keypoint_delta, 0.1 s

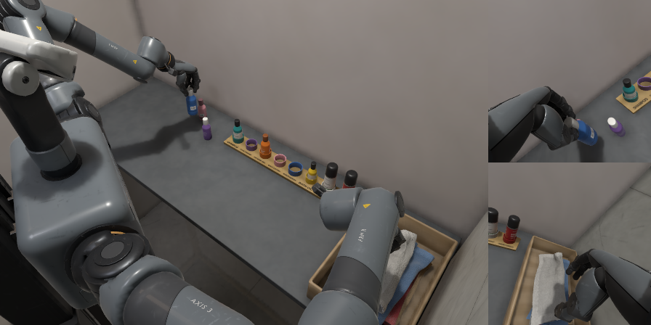R 246 726 435, 0 100 -2, 93 1 36, 58, tips 17 9 124, 27 84 125, 6 84 125, -16 84 121. L -225 746 1075, -1 100 0, -67 0 -74, 14, tips 17 -32 123, 25 -64 124, 6 -62 125, -14 -58 120. Base. Camera 933, -3 72 69, 100 4 0

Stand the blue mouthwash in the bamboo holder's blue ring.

R500500500496500498504500501t500501500i500500500m500500500r500500500 L505475490510499510490499488t502488497i500506498m500506498r500500500 B500500500
